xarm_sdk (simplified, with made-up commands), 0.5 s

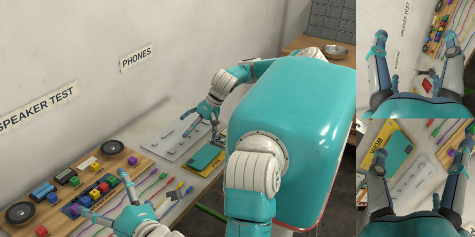R 351 -100 140, 35 20 -91, 93 -14 33, 126, tips 0 -73 123, 92 0 112, 0 73 123, -96 0 108. L 231 468 349, 87 -38 -30, -48 -80 -38, 126, tips 0 73 123, 73 0 123, 0 -73 123, -73 0 123. Base. Camera -139 823 902, 43 -70 -56, -86 -52 -2
right.set_servo_cartesian([351.1, -100.4, 140.0, 160.0, -13.4, 86.4])
right.set_gripper_position(850)
right.move_thumb(0.0, -72.8, 122.9)
right.move_index(92.2, 0.0, 112.0)
right.move_middle(0.0, 72.8, 123.3)
right.move_ring(-96.0, 0.0, 108.5)
left.set_servo_cartesian([230.9, 467.7, 349.1, -128.4, -61.4, -78.9])
left.set_gripper_position(850)
left.move_thumb(0.0, 72.7, 123.1)
left.move_index(72.8, 0.0, 123.1)
left.move_middle(0.0, -72.8, 123.1)
left.move_ring(-72.8, 0.0, 123.1)
base.move(0.0, 0.0, 0.0)

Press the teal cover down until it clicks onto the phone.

right.set_servo_cartesian([353.4, -99.2, 162.8, 158.6, -13.9, 86.7])
right.move_thumb(0.0, -72.5, 123.4)
right.move_index(95.6, 0.0, 108.7)
right.move_middle(0.0, 72.7, 123.4)
right.move_ring(-96.2, 0.0, 108.2)
left.set_servo_cartesian([231.1, 467.7, 349.0, -128.3, -61.4, -78.9])
